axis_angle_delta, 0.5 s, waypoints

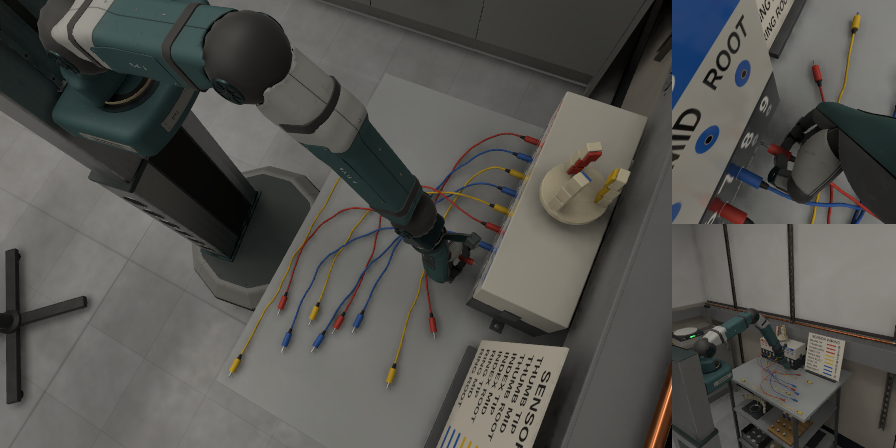R 700 -54 34, 53 51 -68, -11 -75 -65, 1, tips 19 36 106, 19 57 108, 6 46 62. Base. Camera 642 -305 945, -22 25 -94, 94 33 -13

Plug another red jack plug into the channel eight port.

position: 1.1 -0.2 0.2; rotation: 0.06 -0.90 -0.42 2.8; gripper: 0.0; thumb: 0.1 0.9 -0.4; index: 0.1 -0.9 -0.5; middle: 0.0 0.0 0.0
